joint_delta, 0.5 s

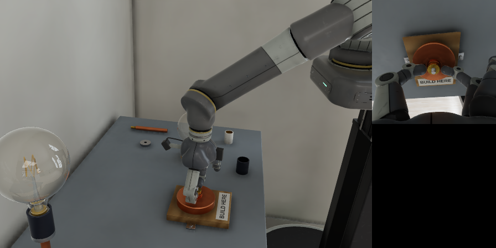R joints -70 72 -52 102 60 59 69, 524 265 55, 0 0 -100, -26 -96 0, 32, tips 0 -29 158, 30 124 157, 0 26 160, -30 124 157. Torso joints 871. Base. Camera 542 1070 656, 2 -90 -44, -100 -4 4

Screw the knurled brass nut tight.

R500501499500500501503490t500504499i500499501m500492498r500499501 B500500500
